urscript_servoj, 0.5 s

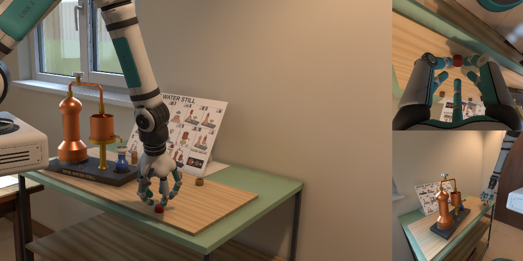R joints 18 31 131 54 16 -148, 472 -75 59, 21 17 -96, 19 96 21, 43, tips 0 -29 146, 28 -9 146, 18 24 147, -18 24 147, -28 -9 147. Torso joints 774. Base. Camera -105 -936 492, 62 75 -23, 78 -63 3
servoj([0.3166, 0.5394, 2.2855, 0.9507, 0.2806, -2.5917])
rq_move(185)
set_thumb([0.000, -0.029, 0.146])
set_index([0.028, -0.009, 0.146])
set_middle([0.018, 0.024, 0.147])
set_ring([-0.018, 0.024, 0.147])
set_little([-0.028, -0.009, 0.147])
set_torso([0.774])
set_base([0.000, 0.000, 0.0000])

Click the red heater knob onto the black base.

servoj([0.3167, 0.6259, 2.2638, 1.1589, 0.2488, -2.8064])
rq_move(215)
set_thumb([0.000, -0.020, 0.146])
set_index([0.020, -0.007, 0.146])
set_middle([0.011, 0.016, 0.147])
set_ring([-0.013, 0.017, 0.146])
set_little([-0.019, -0.006, 0.146])
set_base([0.000, 0.000, 0.0001])
